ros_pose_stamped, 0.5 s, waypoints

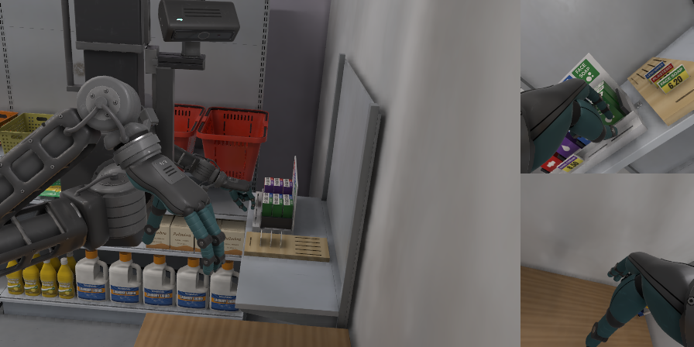R 174 -491 564, 1 0 -100, 87 -49 1, 96, tips 15 -12 123, 21 106 124, 4 106 125, -13 107 122. L 353 623 82, 40 6 -91, -91 13 -39, 0, tips 18 -37 125, 21 -66 126, 5 -36 72, -9 -32 67. Base. Camera 211 -1143 953, 9 92 -38, 99 -7 7
right_pose: {position: {x: 0.1739, y: -0.4907, z: 0.5641}, orientation: {x: 0.865, y: 0.503, z: 0.003, w: 0.003}}
right_gripper: {position: 0.0960}
right_thumb: {thumb_x: 0.0149, thumb_y: -0.0120, thumb_z: 0.1231}
right_index: {index_x: 0.0211, index_y: 0.1057, index_z: 0.1242}
right_middle: {middle_x: 0.0039, middle_y: 0.1063, middle_z: 0.1253}
right_ring: {ring_x: -0.0125, ring_y: 0.1067, ring_z: 0.1216}
left_pose: {position: {x: 0.3535, y: 0.6232, z: 0.0823}, orientation: {x: -0.650, y: 0.731, z: -0.114, w: 0.175}}
left_gripper: {position: 0.0000}
left_thumb: {thumb_x: 0.0177, thumb_y: -0.0367, thumb_z: 0.1252}
left_index: {index_x: 0.0208, index_y: -0.0663, index_z: 0.1257}
left_middle: {middle_x: 0.0054, middle_y: -0.0357, middle_z: 0.0721}
left_ring: {ring_x: -0.0094, ring_y: -0.0324, ring_z: 0.0674}
base: {forward: 0.0000, left: 0.0000, turn_left: 0.000}

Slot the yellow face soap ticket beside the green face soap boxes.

right_pose: {position: {x: 0.1741, y: -0.4907, z: 0.5641}, orientation: {x: 0.865, y: 0.503, z: 0.003, w: 0.003}}
left_pose: {position: {x: 0.3778, y: 0.4910, z: 0.0721}, orientation: {x: -0.650, y: 0.733, z: -0.148, w: 0.137}}
left_index: {index_x: 0.0209, index_y: -0.0662, index_z: 0.1257}
left_middle: {middle_x: 0.0054, middle_y: -0.0365, middle_z: 0.0719}
left_ring: {ring_x: -0.0092, ring_y: -0.0329, ring_z: 0.0666}
